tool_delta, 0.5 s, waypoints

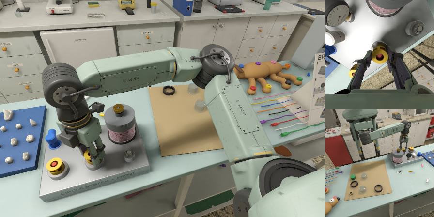R -183 465 282, 0 100 0, 92 0 -39, 38. Base. Camera 558, 4 69 72, 100 -5 0

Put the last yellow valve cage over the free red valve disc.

R500500509500500500498 B500500500
